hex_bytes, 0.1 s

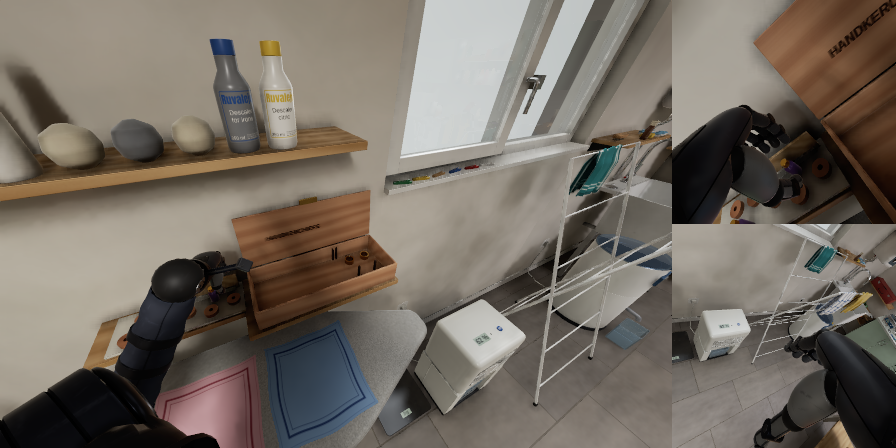R 584 139 -55, 0 100 0, 44 0 90, 96, tips 15 -12 123, 21 106 124, 4 106 125, -13 107 122, -28 104 102. L -301 458 405, -8 97 22, 33 24 -91, 44, tips 16 -21 124, 21 -78 125, 4 -81 125, -12 -80 122, -27 -82 109. Base. Head 26 34. Camera 1581, 0 56 83, 100 0 0

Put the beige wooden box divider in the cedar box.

80080080080080080000080080080080080080080080080080080080080080080071E7EC81B80B8017CF8C08077B57F58008207F98008117FD80080D8007FE8157FE800800800800800
